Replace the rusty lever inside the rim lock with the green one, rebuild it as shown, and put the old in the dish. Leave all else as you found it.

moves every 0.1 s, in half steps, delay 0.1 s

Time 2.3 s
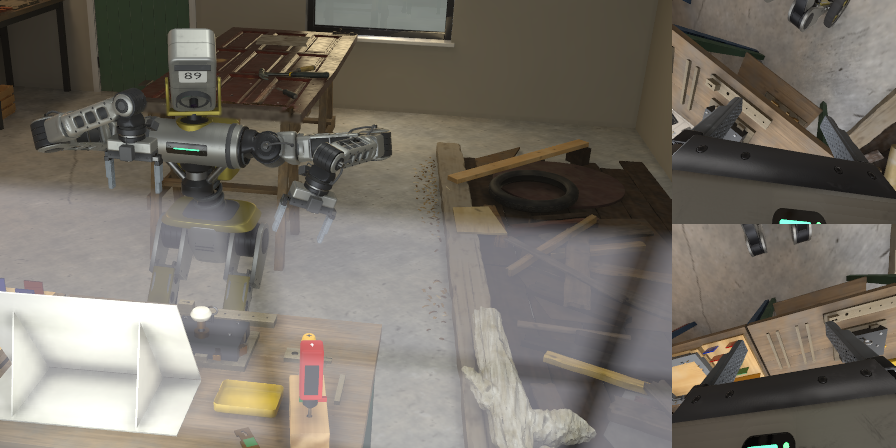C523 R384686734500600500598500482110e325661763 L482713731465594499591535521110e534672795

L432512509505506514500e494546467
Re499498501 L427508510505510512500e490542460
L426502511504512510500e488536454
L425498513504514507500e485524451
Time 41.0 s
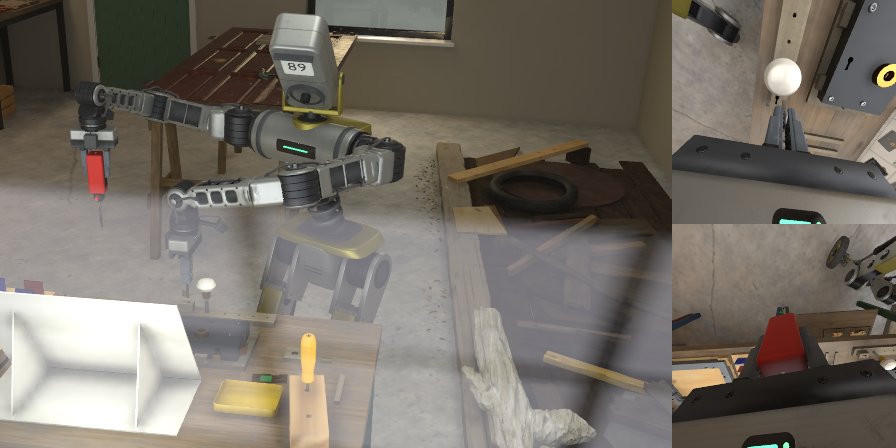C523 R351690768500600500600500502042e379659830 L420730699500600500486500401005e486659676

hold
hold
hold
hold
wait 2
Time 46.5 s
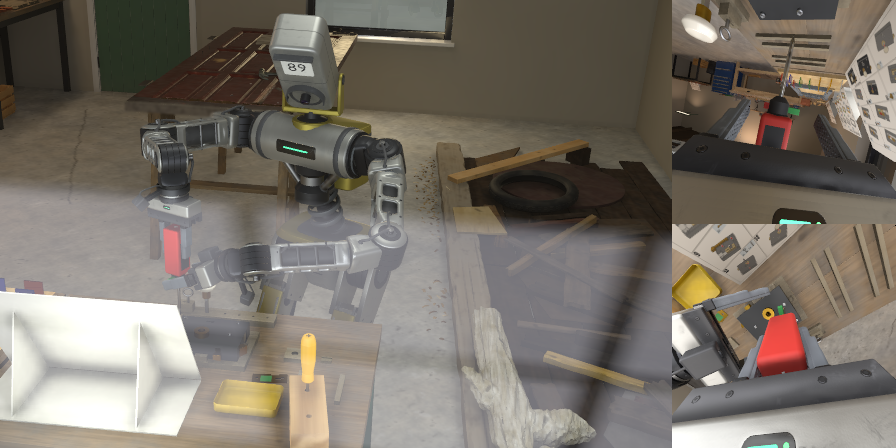C523 R421695663500600500413500549042e400653731 L424706659421542545451500413090e534685660

L532482484
hold
L500498500
hold
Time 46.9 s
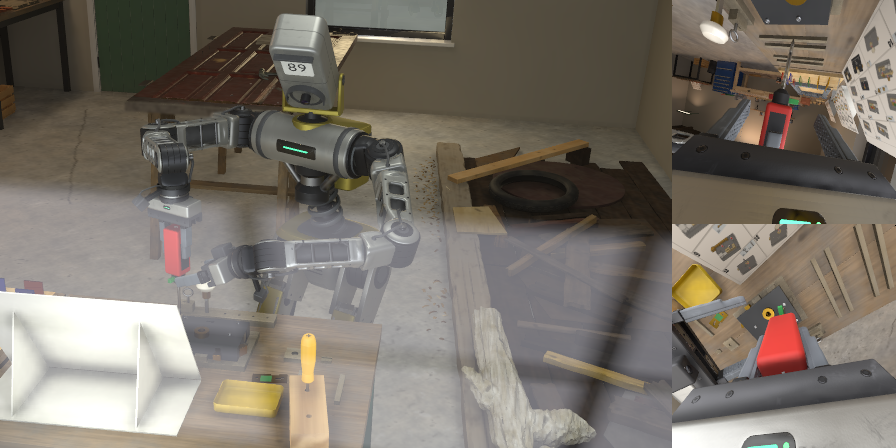C523 R421695663500600500413500549042e400653731 L430703656421542545451500413090e540683660

hold
hold
R500510500 L514510492492502491460
R501522499 L530520480481504482460
R501526499 L548528469471506475478
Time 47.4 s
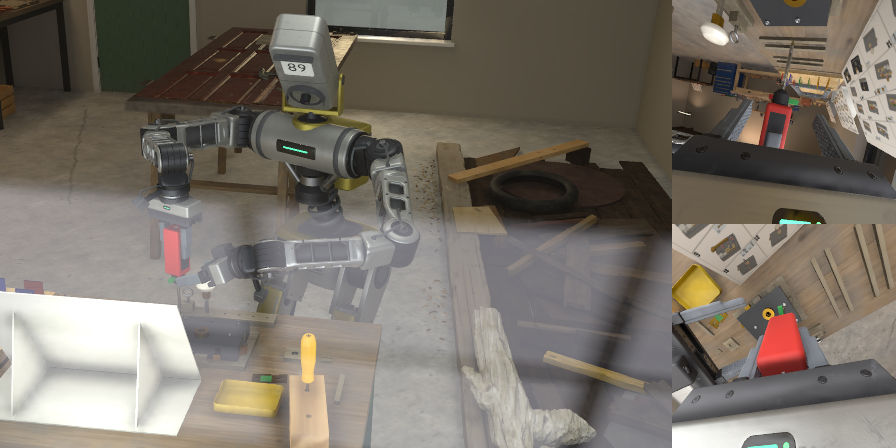C523 R421696663500600500413500549042e400653731 L431704656423545544450499413070e540682659

R500522500 L561534463466510466500
R499518501 L570536457463512463500e510452490
R500516500 L570538454463514460500
R500518500 L571538453465516459500
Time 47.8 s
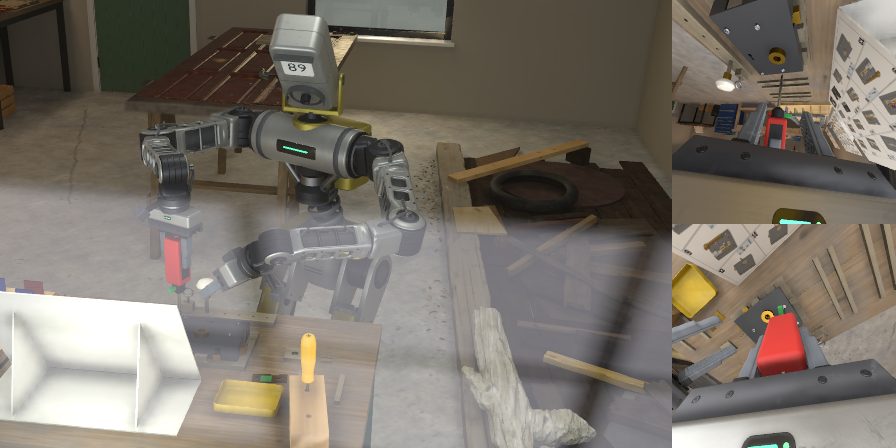C523 R421701663500600500413500549042e400656731 L443710648438570535443491418048e543674658

R500520500 L572536455465516459500
R499518501 L572534455466516458500
R501520499 L571534453468516456500
R501522499 L568532453472518458500
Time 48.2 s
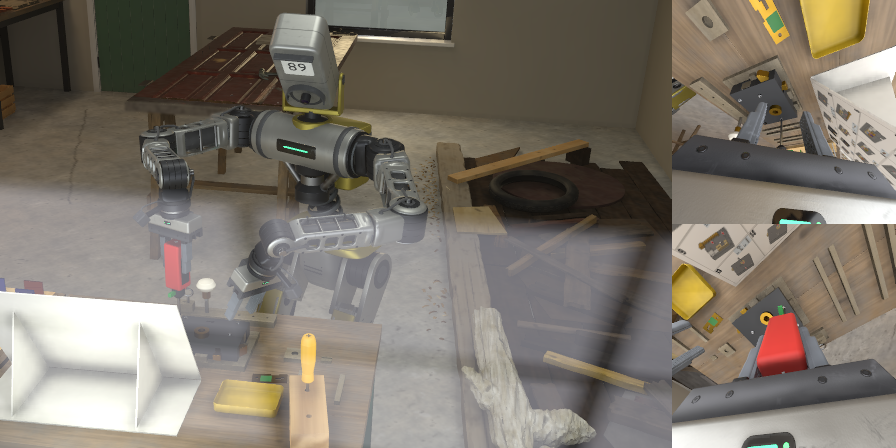C523 R421704663500600500413500549042e399657731 L459718638467592519431490428048e543668657

L564528457475518461500e490480498
L548522466480514470500e490482498
L533514477487508477500
L516508488
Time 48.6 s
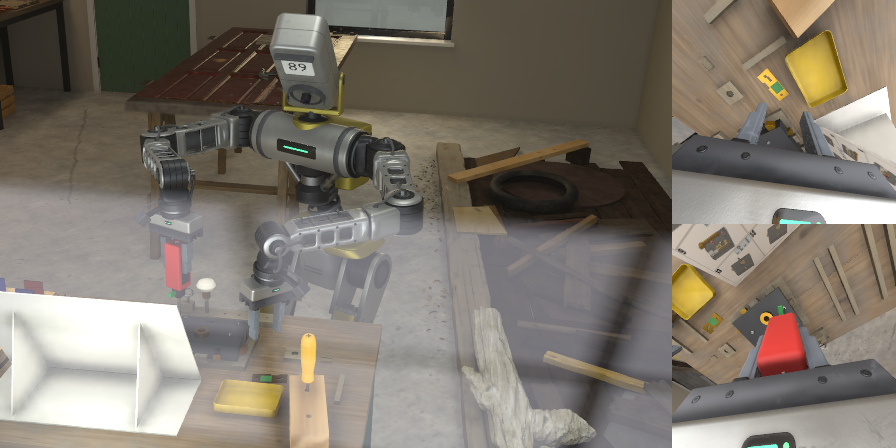C523 R421704663500600500413500549042e400657731 L472724629495600503421497439048e541664656

L503504494
L499502499500500500500
L499502499
R499524499
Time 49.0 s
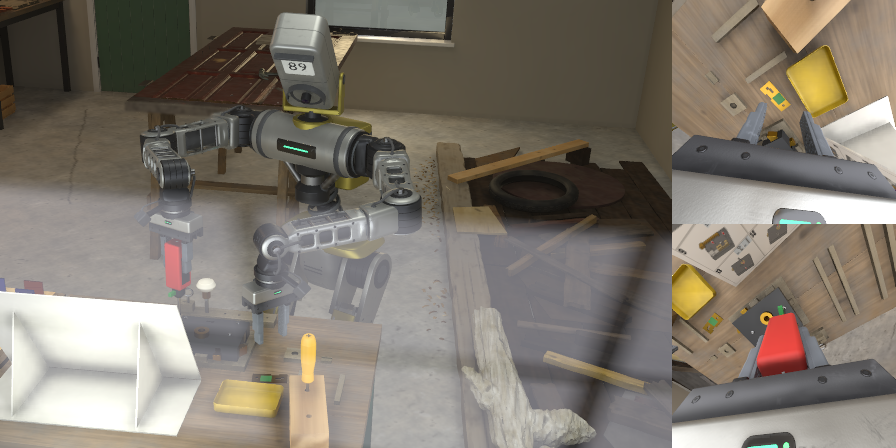C523 R421703663499600500413500549042e400657731 L475725628500600500420500440048e540663656

hold
hold
hold
hold
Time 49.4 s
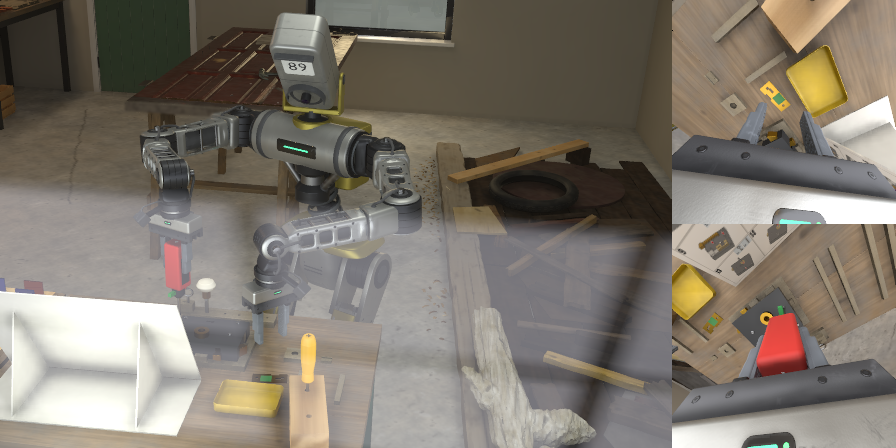C523 R421704663500600500413500549042e400657731 L475725628500600500420500440048e540663656

hold
hold
hold
hold
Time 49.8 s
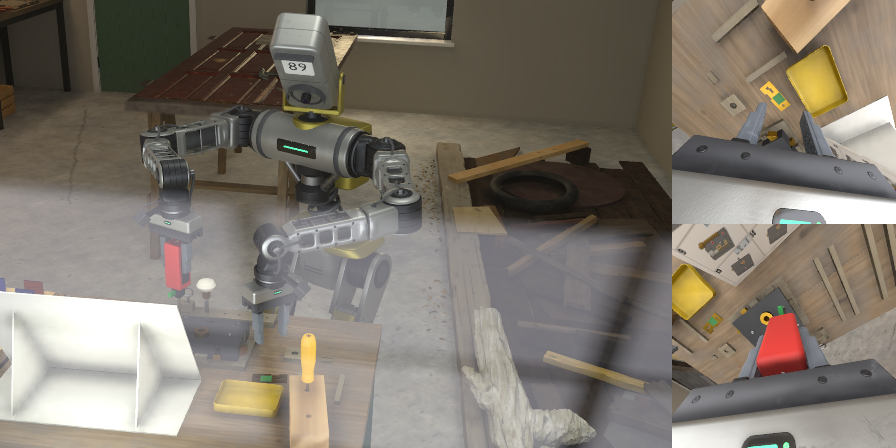C523 R421703663500600500413500549042e400657731 L475725628500600500420500440048e540663656

hold
hold
hold
hold
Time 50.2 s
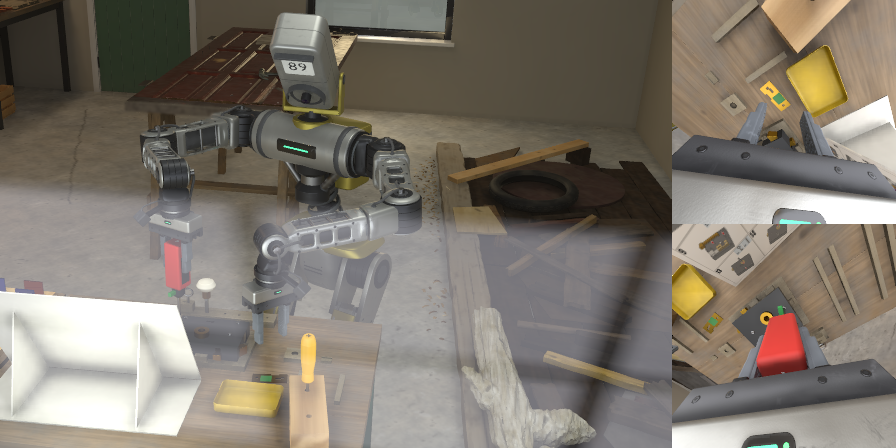C523 R421703663500600500413500549042e400657731 L475725628500600500420500440048e540663656

hold
hold
hold
hold
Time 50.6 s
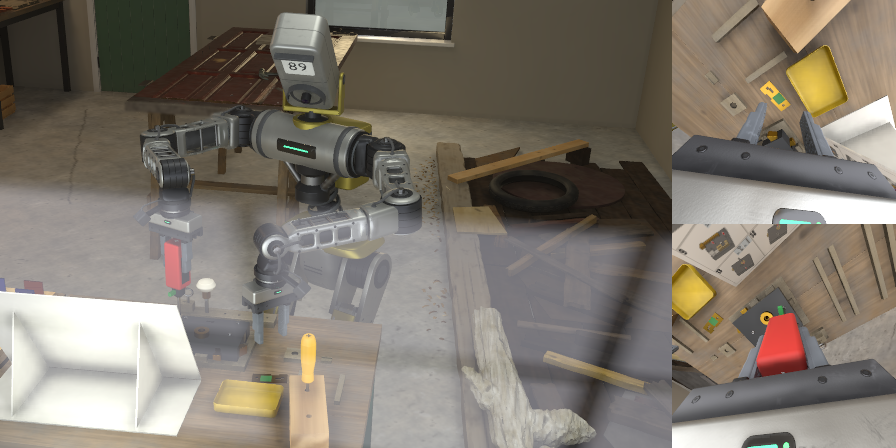C523 R421703663500600500413500549042e400657731 L475725628500600500420500440048e540663656

hold
hold
hold
hold
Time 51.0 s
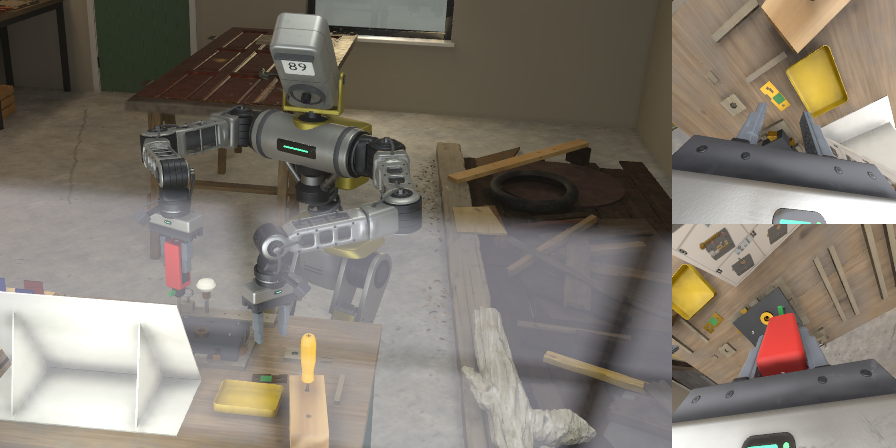C523 R421703663500600500413500549042e400657731 L475725628500600500420500440048e540663656

hold
hold
L496504496
hold
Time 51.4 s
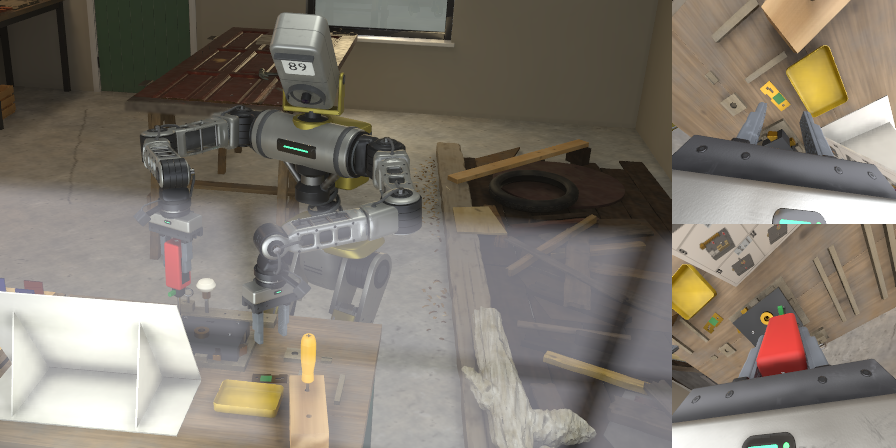C523 R421703663500600500413500549042e400657731 L475725628500600500420500440048e540663656

hold
hold
R500504500
R500484503
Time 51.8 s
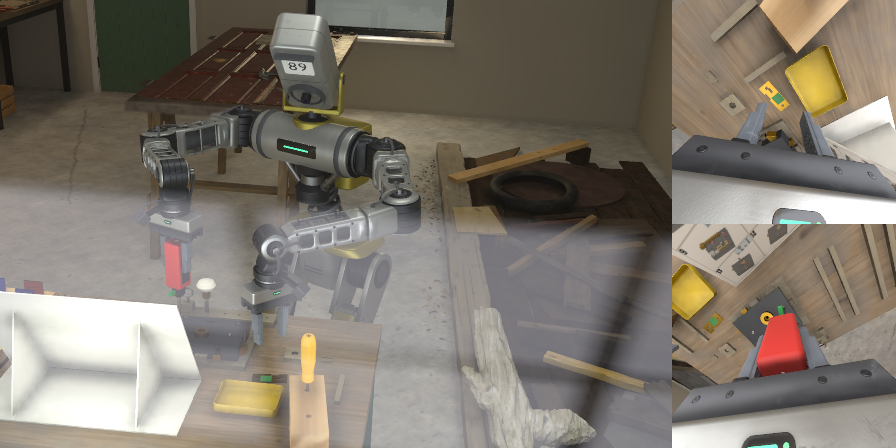C523 R421703663500600500413500549042e400657731 L474725628500600500420500440048e540664656

R501472516
R503470535
R504484554
R503498562
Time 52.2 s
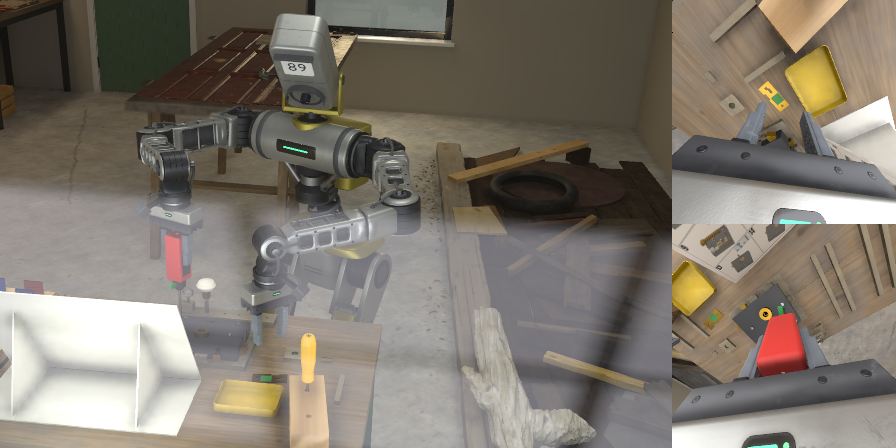C523 R421699666500600500413500549042e397655733 L474725627500600500420500440048e540664656

R502506552
R503510535
R502514517
R503516506
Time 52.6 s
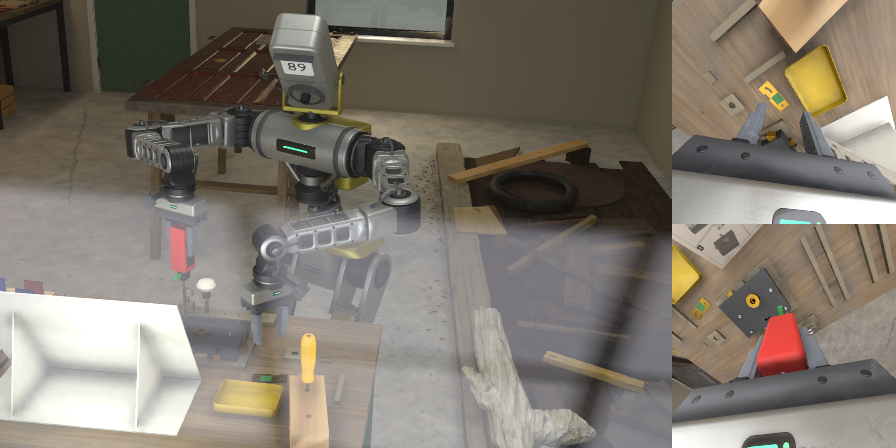C523 R422700677500600500413500549042e389657740 L474725627500600500420500440048e540663656

R500518500
R500520500
R500520500
R501520499
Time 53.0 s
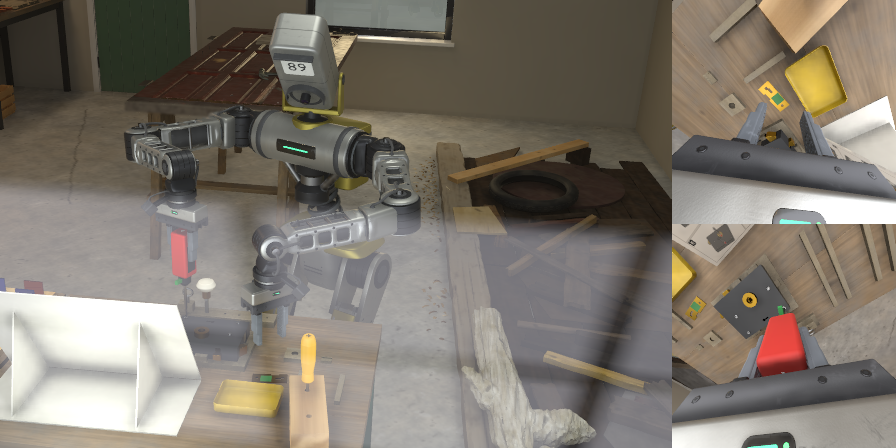C523 R422704677500600500413500549042e388658741 L474725627500600500420500440048e540663656

R501522499
hold
R500522500
hold
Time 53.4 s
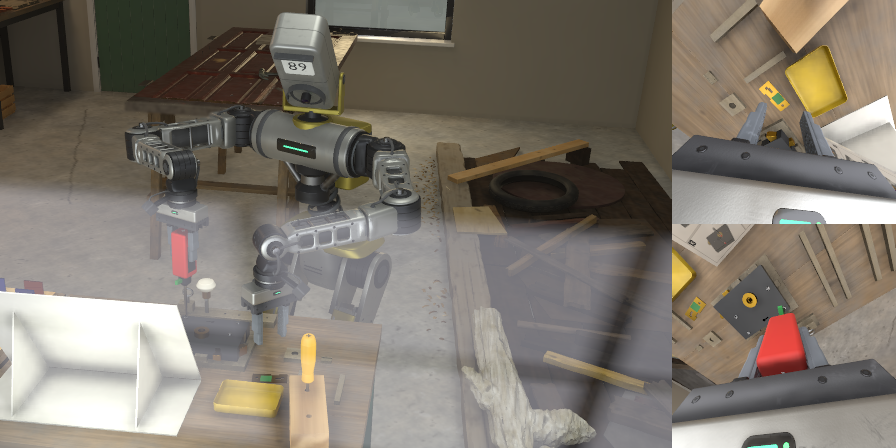C523 R422704678500600500413500550042e389658741 L474725628500600500420500440048e540663656

hold
hold
hold
hold
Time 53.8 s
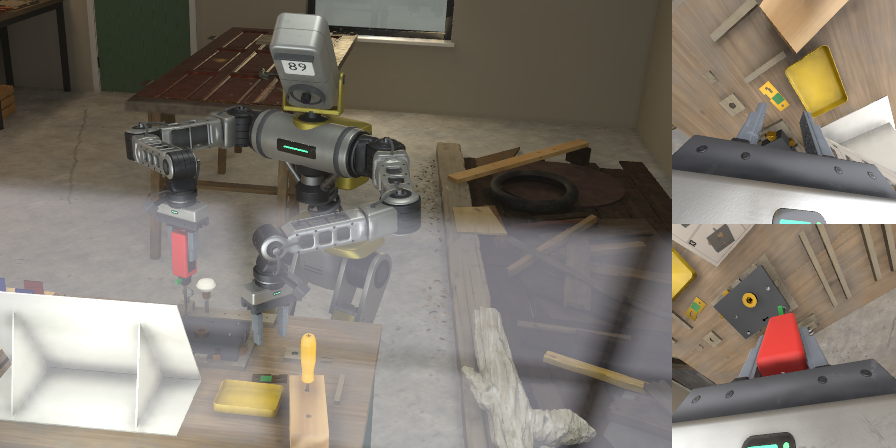C523 R422704678500600500413500550042e388658741 L474725628500600500420500440048e540664656

hold
hold
hold
hold
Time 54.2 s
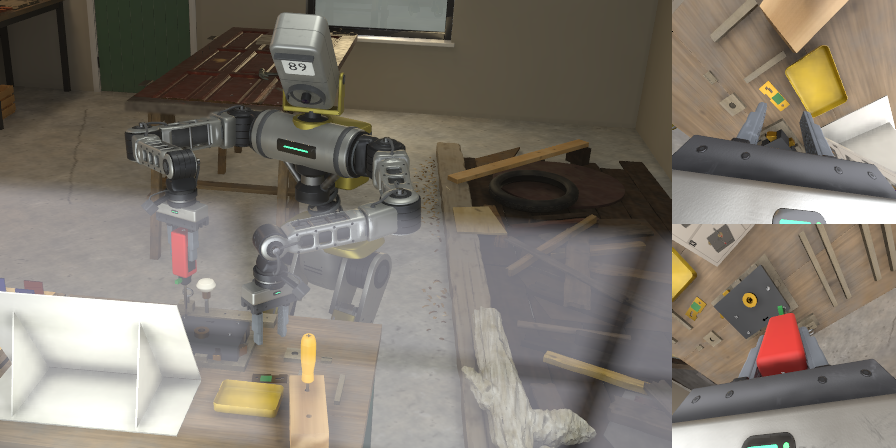C523 R422703678500600500413500550042e388658741 L474725628500600500420500440048e540664656

hold
hold
hold
hold
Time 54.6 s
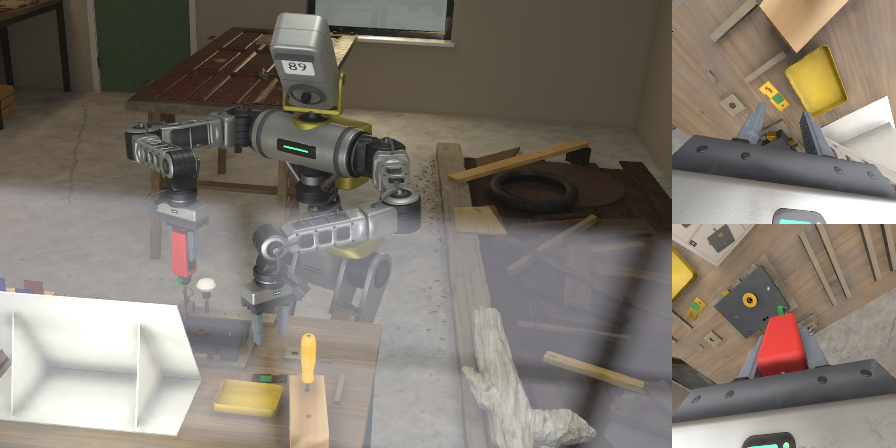C523 R422703678500600500413500550042e388658741 L474725628500600500420500440048e540664656

hold
hold
hold
hold
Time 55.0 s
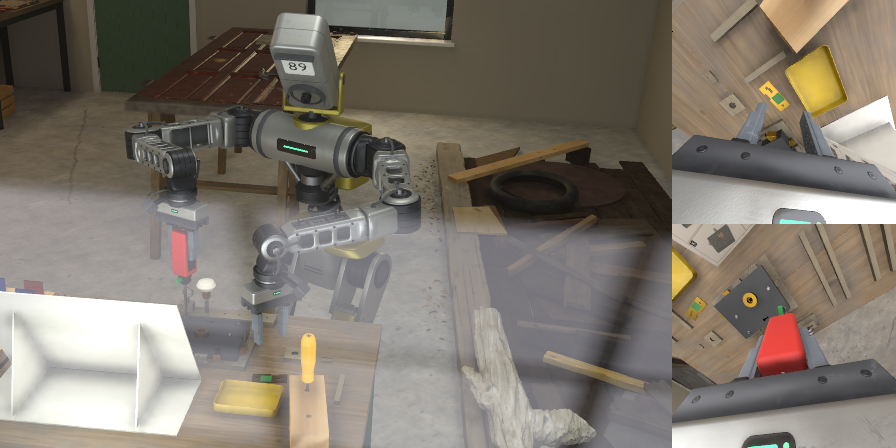C523 R422703678500600500413500550042e389658741 L474725628500600500420500440048e540664656

hold
hold
hold
hold
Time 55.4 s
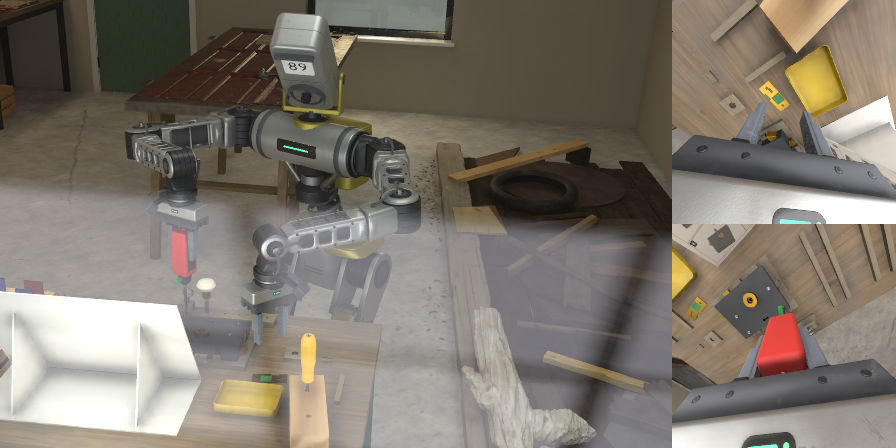C523 R422703678500600500413500550042e388658741 L474725628500600500420500440048e540664656

hold
hold
hold
hold
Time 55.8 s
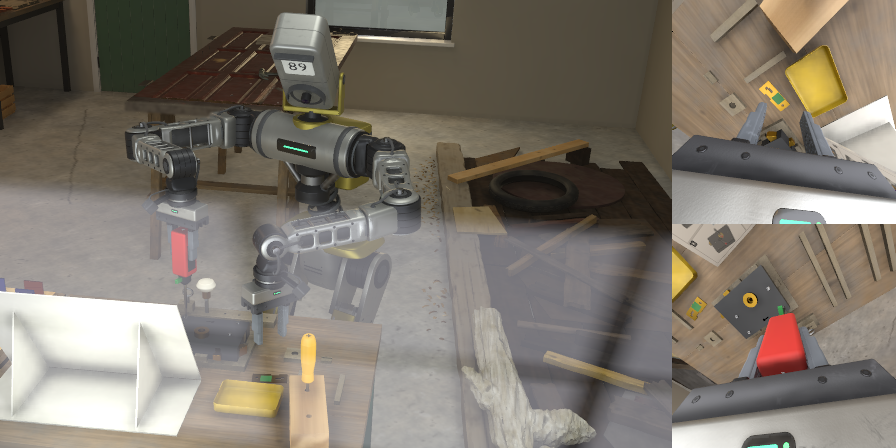C523 R422703678500600500413500550042e389658741 L474725628500600500420500440048e540664656

hold
R500506500
R504484499
R521476497
